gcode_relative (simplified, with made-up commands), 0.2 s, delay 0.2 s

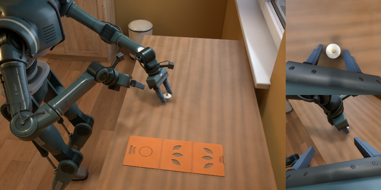R 461 -130 978, 45 61 -65, 87 -46 18, 110. L 609 -41 858, 45 -18 -88, -39 -92 0, 58. Base. Camera 629 -1158 1717, -9 79 -61, 99 11 -1

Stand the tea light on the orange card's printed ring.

T2 G91 G1 X0.0 Y0.0 Z0.0 A0.0 B0.0 C0.0 S33.0
